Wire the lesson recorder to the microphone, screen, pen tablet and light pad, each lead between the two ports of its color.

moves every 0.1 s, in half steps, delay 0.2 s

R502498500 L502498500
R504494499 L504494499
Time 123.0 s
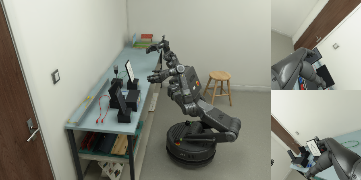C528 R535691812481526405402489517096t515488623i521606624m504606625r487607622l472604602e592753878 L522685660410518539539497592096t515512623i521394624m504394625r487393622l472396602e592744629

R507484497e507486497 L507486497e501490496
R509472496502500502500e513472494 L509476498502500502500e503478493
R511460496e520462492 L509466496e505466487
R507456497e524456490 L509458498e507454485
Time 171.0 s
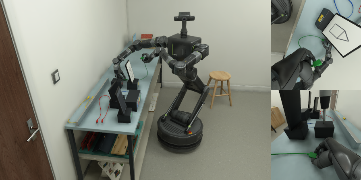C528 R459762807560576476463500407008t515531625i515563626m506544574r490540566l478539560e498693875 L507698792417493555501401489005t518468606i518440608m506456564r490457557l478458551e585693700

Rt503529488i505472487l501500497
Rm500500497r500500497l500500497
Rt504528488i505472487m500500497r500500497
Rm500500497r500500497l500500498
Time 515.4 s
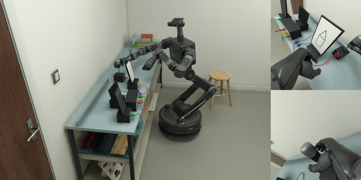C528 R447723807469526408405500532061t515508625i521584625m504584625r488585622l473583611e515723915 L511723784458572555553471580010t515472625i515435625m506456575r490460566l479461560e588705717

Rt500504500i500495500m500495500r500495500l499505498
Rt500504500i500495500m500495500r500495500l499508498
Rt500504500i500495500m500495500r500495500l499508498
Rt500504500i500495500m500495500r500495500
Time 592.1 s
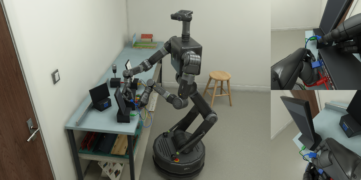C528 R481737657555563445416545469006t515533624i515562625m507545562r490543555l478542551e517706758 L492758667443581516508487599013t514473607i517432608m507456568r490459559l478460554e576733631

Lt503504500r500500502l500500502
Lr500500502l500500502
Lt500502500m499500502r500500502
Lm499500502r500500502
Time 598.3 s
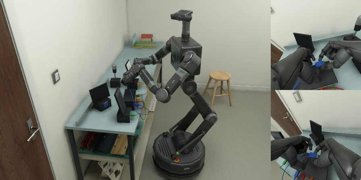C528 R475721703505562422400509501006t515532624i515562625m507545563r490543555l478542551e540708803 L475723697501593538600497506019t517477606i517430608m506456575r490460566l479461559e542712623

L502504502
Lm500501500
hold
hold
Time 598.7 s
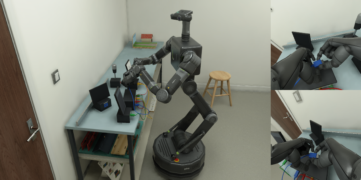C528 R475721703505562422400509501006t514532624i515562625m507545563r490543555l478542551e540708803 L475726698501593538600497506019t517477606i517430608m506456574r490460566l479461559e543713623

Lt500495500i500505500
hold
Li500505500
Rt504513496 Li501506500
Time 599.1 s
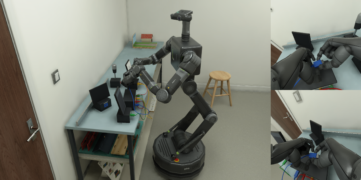C528 R475721703505562422400509501006t514532624i515562625m507545563r490543555l478542551e540708803 L475726698501593538600497506015t517475607i517432608m506457574r490460566l479461559e543713623

Lt501498500
Lt501498500i501506500
Lt501497500i501506500
Lt501499500i500501499
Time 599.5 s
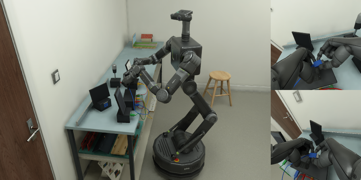C528 R475721703505562422400509501006t514532624i515562625m507545563r490543555l478542551e540708803 L475726698501593538600497506009t517472606i518438608m506457574r490460566l479461559e543713623

Rt503514496i502486496 Lt501491496i501509494m500499499r500500499l500500499
Rt504517494i503483494 Lt502482491i503517488m500500497r500500497l501500497
Rt503512496i502488496 Lt503479489i505520487m500500497
Lt502484492i503517490m500500497r500500497
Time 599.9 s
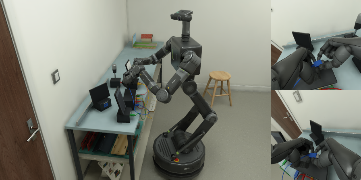C528 R475721703505562422400509501006t514532624i515562625m507545563r490543555l478542551e540708803 L475726697501593538600497506007t517470606i518439608m506457574r490460565l479461559e543713623

Lt502483491i503518490m500500497r500500497l501500498
Lt502487494i503514493m500500497l500500498
Rt503515496i502487496 Lt501488494m500500497r500500497l500500498
Lm500500497r500500497l500500498
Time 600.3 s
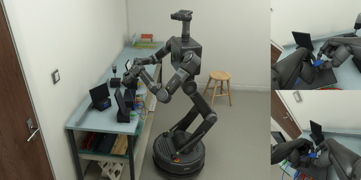C528 R475721703505562422400509501006t514532624i516562625m507545563r490543555l478542551e540708803 L475726697501593538600497506005t517469606i519440608m506456570r490460562l479461556e543713623

Rt503519494i503485495 Lt501486492i499516490m500500497l500499498
Rt503522492i503483493 Lt502483490i499518488m500500497r499499498l500499498
R502498498500500500500i503482493
Ri503480493 Li503518489m500499498l500499499
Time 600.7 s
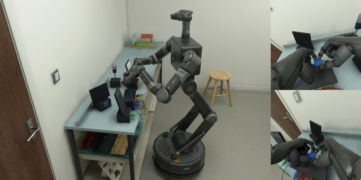C528 R475721703505563422400509502006t515532624i516561625m507545563r490543555l478542551e540708803 L475726697501593538600496507005t518468606i520440608m506456566r491460558l479460553e543713623

Lr500499499
hold
Rt503514496i502485495 Lt501486492i502516491m500499499r500499499l500499499
Rt500504499i500496499 Lt501490495i501513494r500499499
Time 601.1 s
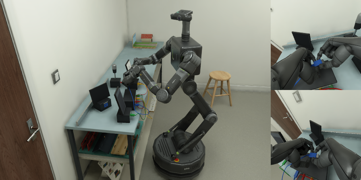C528 R475721703505563422400509502005t515533624i516562625m507545563r490543555l478542551e540708804 L475726698501593538600497506005t518468606i519440608m506456563r490459557l478459552e543713623

Rt500499500i500501500
Rt500499500i500502500 Lr500498499
Rt500498500i500501500
Rt500498500i500502500 Li503513493
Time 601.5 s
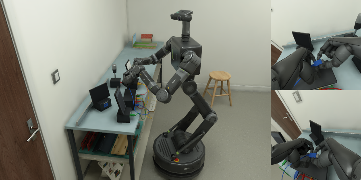C528 R474721703505563422400509502008t514531624i516564626m507545563r490543555l478542551e540708804 L475726698501593538600497506006t518468607i518440609m506455562r490458556l478458551e543713623

Rt501493500i500505500m500499502r500499502l500499501
Rt501493500i500505500m500498506r500498504l500499502
Ri499503500m500498507r500497505l501498505
Rt500498500m499499507r500498506l501499503
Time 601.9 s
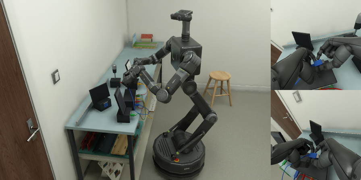C528 R475721703505562422400509502016t515526624i516569625m507544565r490542557l478541552e540708804 L475726698501593538600497506006t518468607i520439609m506455562r490457555l478458551e543713623

Rm499500505r500499504l501498505
Rm500500502l501499504
Rm500500502r500500502
Rm500501502r500500502l500500502
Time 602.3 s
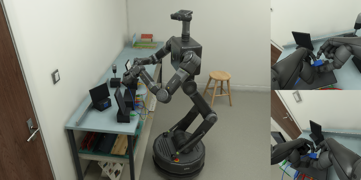C528 R475721703505562422400509502018t515523624i515570626m506543572r490540563l479539557e540708804 L475726698501593538600497506006t518468607i520439609m506455562r490457555l478458551e543713623

Rr500500502
Rr500500502
R501494504
R502486511
R502474523
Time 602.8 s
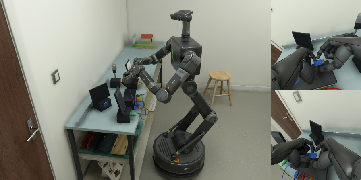C528 R474721703505563422400509502018t515523624i515570626m506544574r490540566l478539559e540708804 L475726698501593538600497506006t518468607i520439609m506455562r490457555l478458551e543713623

R501462535500498500500
R499450538
R500442533
R502454521
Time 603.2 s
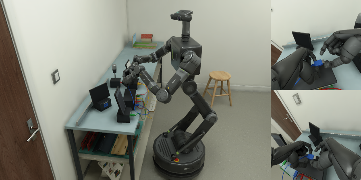C528 R474714709505562422400509501018t515523624i515570626m506544574r490540566l478539559e540703809 L475726698501593538600497506006t518468607i520439609m506455562r490457555l478458551e543713623

R500476508
hold
R503498496
L502498498
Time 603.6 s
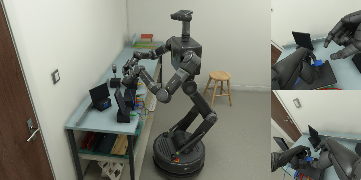C528 R474708712505562422400509501018t515523624i515570626m506544574r490540566l478539559e540700812 L475726698501593538600497506006t518468607i520439609m506455562r490457555l478458551e543713623

hold
B500500506
B500501520
B500501536
B500501541
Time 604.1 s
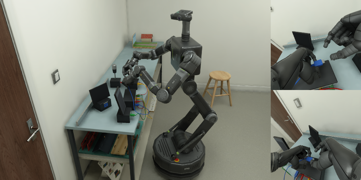C528 R474708710507562422400509498018t515523624i515570626m506544574r490540566l478539559e537700810 L475726695500593538600497509006t518468607i520439609m506455562r490457555l478458551e545713622

B501501532
B501501514
hold
hold
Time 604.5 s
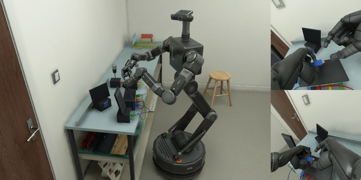C528 R474708698514563423401509489018t515523624i515570626m506544574r490540566l478539559e527700804 L476726683496593538598497518006t518468607i520439609m506455562r490457555l478458551e553713618

hold
hold
hold
hold
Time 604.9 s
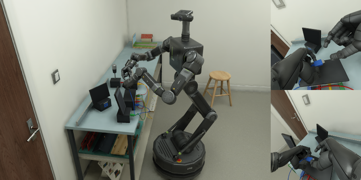C528 R474708699514562423401509490018t515523624i515570626m506544574r490540566l478539559e528700805 L476726684497593537598497517006t518468607i520439609m506455562r490457555l478458551e552713618

R502496498
Re496504499 L502496498e496504499
Re494510501 Le492510500
Re490518500 Le487518502
Re486520499 Le484520501
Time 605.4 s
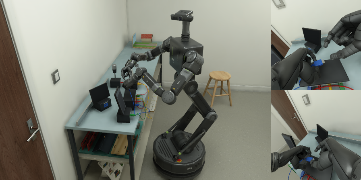C528 R473708699514562423401509490018t515523624i515570626m506544574r490540566l478539559e528700805 L476726684496593538598497517006t518468607i520439609m506455562r490457555l478458551e552713618

Re484524499 Le480524500
R502494498e480526496 L502494498e477526502
Re480528496 Le475528503
Re478528496 Le475528503
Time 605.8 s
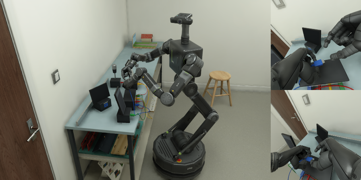C528 R474708699514562423401509490018t515523624i515570626m506544574r490540566l478539559e524705804 L476726684496593538598497518006t518468607i520439609m506455562r490457555l478458551e548719618

Re478528496 Le475528503
R502498498e478526496 Le475526503
Re480524496 L502498498t502490494i500514492e477522504
Re484520497 Le481518502
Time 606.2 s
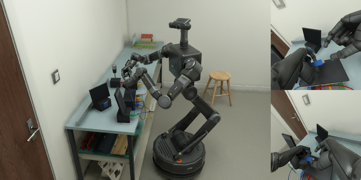C528 R474708699514562423401509490018t515523624i515570626m506544574r490540566l478539559e520711803 L476726684496593538598497518006t518468607i520439609m506455562r490457555l478458551e543725619

R502498498e487516495 L500500498e485514503
R502500498e492510498 Le489510502
hold
R502498498
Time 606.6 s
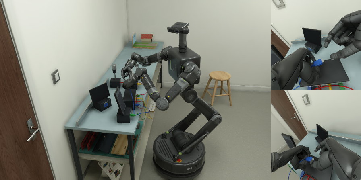C528 R474708699514562423401509490018t515523624i515570626m506544574r490540566l478539559e517715803 L476726684497593538598497518006t520468606i518440609m506455562r490457555l478458551e540728619

L504498499
hold
hold
hold
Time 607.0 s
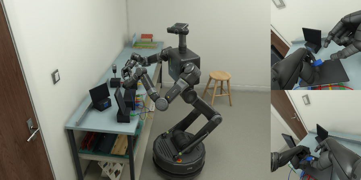C528 R474708699514562423401509490018t515523624i515570626m506544574r490540566l478539559e517715803 L476726684496593538598497517006t520468606i518440609m506455562r490457555l478458551e540728619

hold
hold
Lt499490495
hold
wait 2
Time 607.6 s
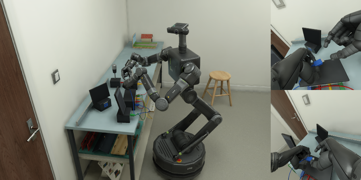C528 R473708699514562423401509490018t515523624i515570626m506544574r490540566l478539559e517715803 L476726684497593538598497517006t519468606i518440609m506455562r490457555l478458551e540728619

R499496504499492496500t500503500i500496500 L499492504499504506500e498492489
R494490511496486489500t500505499i500494499 L494486509499510514500e497488485
R485478524493480482500t502520495i503480494m500500498r500500498l500500498 L489478516499516524500
R481470533492478476500t501500500i500499500m500500501r500501500l501500500 L486474518499518528500
